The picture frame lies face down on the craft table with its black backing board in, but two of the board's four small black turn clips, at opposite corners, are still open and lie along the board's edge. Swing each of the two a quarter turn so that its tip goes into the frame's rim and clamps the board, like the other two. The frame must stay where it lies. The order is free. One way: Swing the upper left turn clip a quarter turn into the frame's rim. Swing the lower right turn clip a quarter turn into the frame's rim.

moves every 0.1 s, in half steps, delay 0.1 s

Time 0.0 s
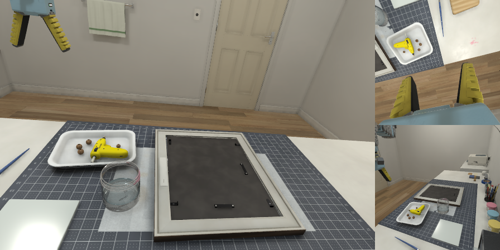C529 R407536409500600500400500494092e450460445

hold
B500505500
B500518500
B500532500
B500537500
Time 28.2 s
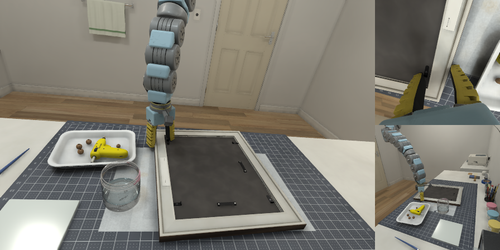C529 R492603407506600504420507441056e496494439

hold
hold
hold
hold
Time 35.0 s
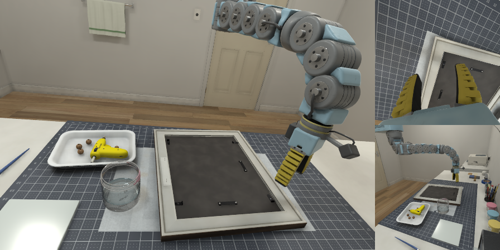C529 R578585354495600495422493437074e564503409

R500544500e502546501
R500538500e501540503
R500528500e499534502
R500520500e499524502
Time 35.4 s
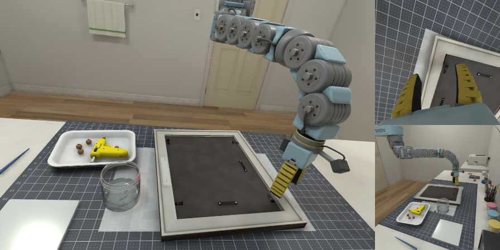C529 R578595354495600495422493437074e564513409

Re503510499
hold
hold
hold
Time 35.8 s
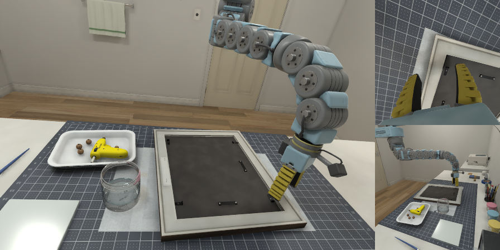C529 R578596354495600495422493437074e564516409

hold
R499516502
R501532504
R502536505
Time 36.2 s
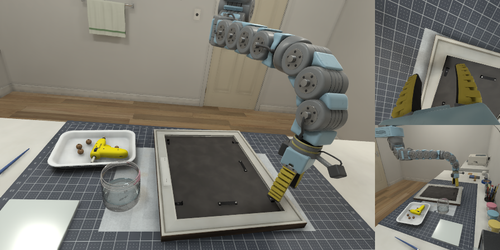C529 R578598354495600495422493437074e564517409

R501530498500500500465
R499516496
R499504496
hold
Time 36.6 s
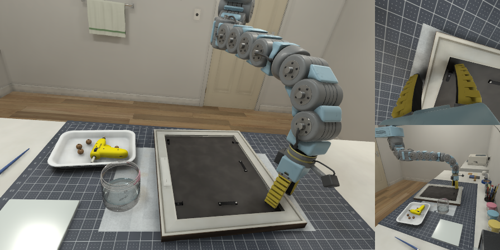C529 R578604354494600496422493438065e565520409

hold
hold
hold
hold
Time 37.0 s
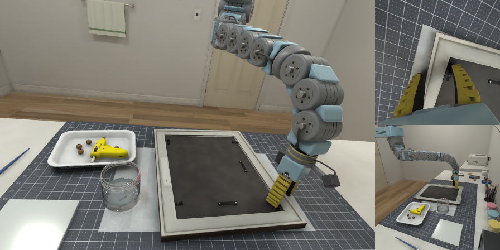C529 R578604354494600496422493438061e565520409

hold
hold
hold
hold
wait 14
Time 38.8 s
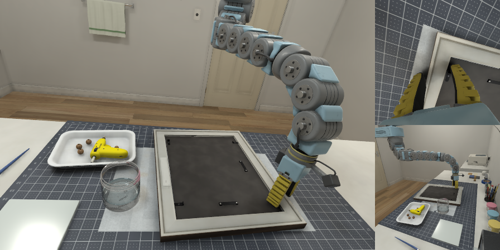C529 R579604354494600496422493438057e565520409

hold
hold
hold
hold
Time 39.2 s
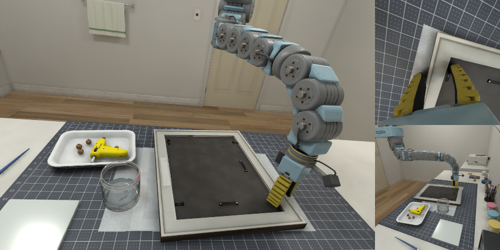C529 R579604354494600496422493438057e565520409

R495506496
R494506493500500500500
R493506489500500500500
R490506486500502500500
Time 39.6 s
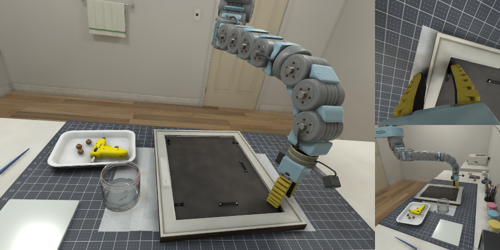C529 R578604353494600496421493439057e566521408

R490506488
R491506490500500500500
R492506493500500500500
R492506493500500500500
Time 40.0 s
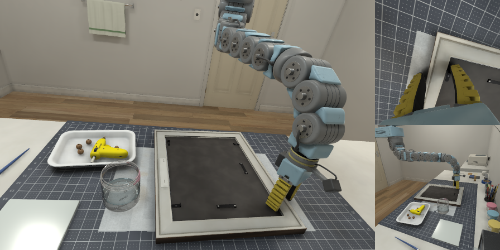C529 R577604351494600496420493441057e567522406

hold
hold
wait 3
R496502501500498500510
R496498501500498500515
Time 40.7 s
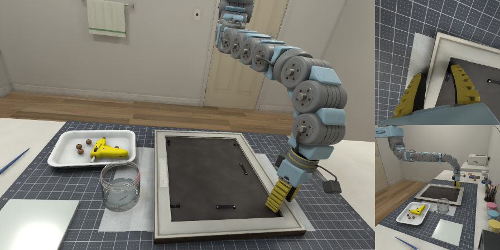C529 R577604350494600496419493441057e567523406

R497494501
R502488501
R500480500
R498476499500502500494
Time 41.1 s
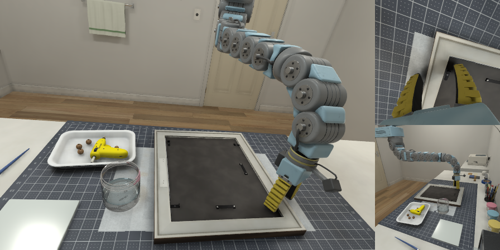C529 R576602350494600496420493441069e566522406

R498482499501508498500
R496492499501516498500
R490496498499524496500
R487496500499530496500
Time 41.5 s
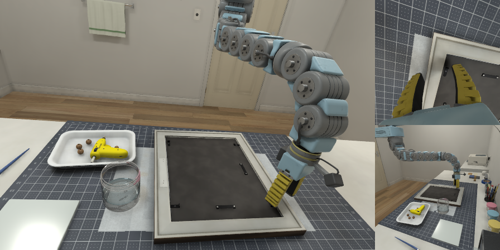C529 R575599350494600496416493446063e565520406

R485498501501534496500
R487500502501534496500
R487500502499534496500
R485498499499534496500
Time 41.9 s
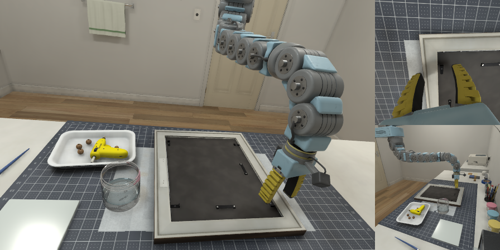C529 R573598350497600498405496468063e562523406

R487498500501532496500e487500495
R489498500501532496500e482480496
R485498501501534496500e482486498
R485496499499534496500e484506503
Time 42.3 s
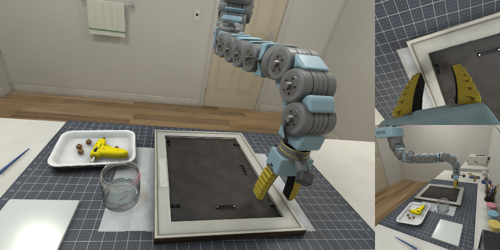C529 R570598350499600498400499493063e559523406

R487498500499534496500e487518506
R487500502499534496500e486518508
R487502500499532496500e482504502
R487502500499532496500e478486501
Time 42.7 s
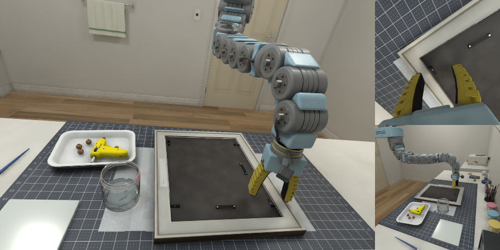C529 R567597350502600498402503520063e556525407

R487500500501534496500e483494500
R487500502501532496500e488510504
R489502502499526496500e486516508
R491502501499520496500e489514507
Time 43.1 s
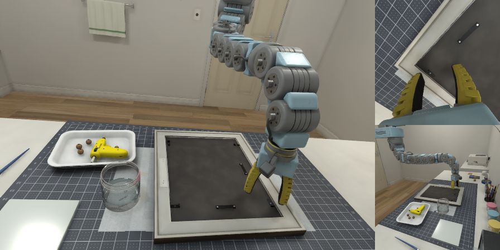C529 R564597350505600497410505543063e552525408

R497502501501512498500e497510501
R500500500
hold
hold
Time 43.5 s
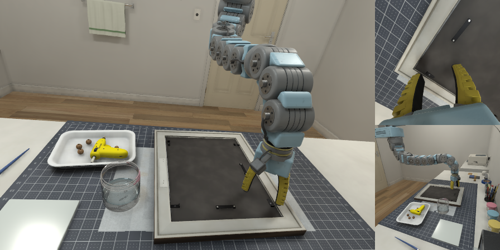C529 R563598350506600497415507552063e551527409

R500510500
R499518497
R500520500
R502520501
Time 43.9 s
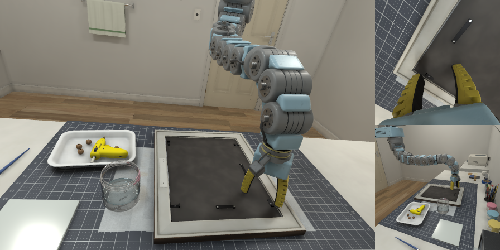C529 R563600350506600497415507552063e551527408

R499524504
R498520506498502499496
R496518505500506500500
R494518504500510500490
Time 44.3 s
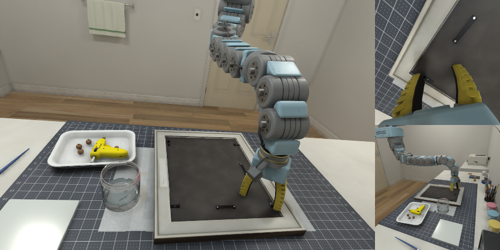C529 R563603350506600496415507552063e551531409

R492518504500516500500
R489518507500520500500
hold
hold
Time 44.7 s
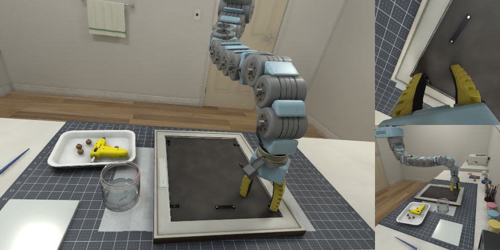C529 R562602349506600495421508560056e551532410

R495518507
hold
R497516508502502501505
R497506503
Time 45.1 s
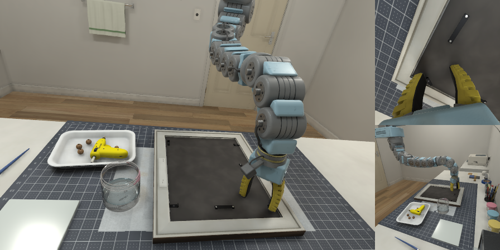C529 R561602349506600495422508562055e551533410

R499496502502502501504
R503496503501500503500
R507502505502500505500
R506514507
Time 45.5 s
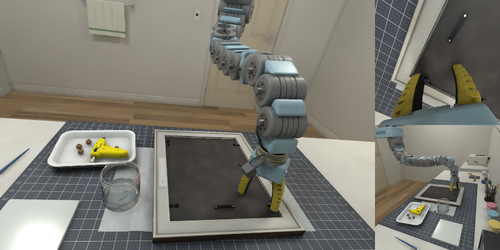C529 R561602350505600496422506562064e551531409

R502518507501500503495
R497518508500506500500
R495518507501512498490
R495518507501514498500
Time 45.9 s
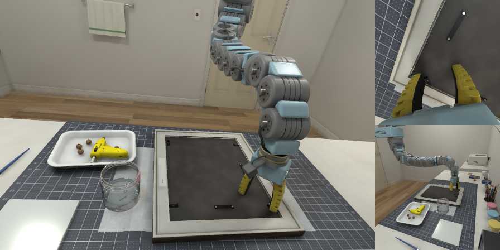C529 R561603350503600497424505564060e553532409

R495518507499512497492
R493518508499510497500
R493518508499510497493
R493518508e493516508
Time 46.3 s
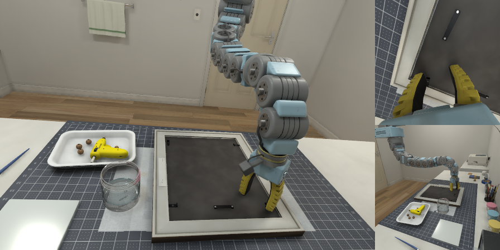C529 R561603351503600497428505570051e553533410

R492518510499506497500e488510510
Re489510507
R493518508
hold
